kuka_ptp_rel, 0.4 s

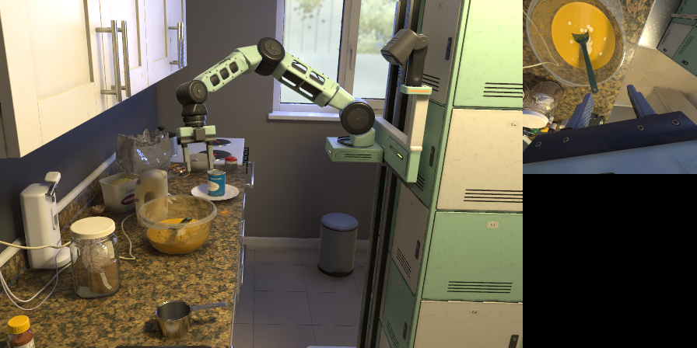R joints 6 56 52 78 -27 62 -72, 751 166 1178, -12 27 -96, -91 -42 0, 60. Torso joints 875. Camera 583 1480 1592, -2 -95 -31, -100 1 3

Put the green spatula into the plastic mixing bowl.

END
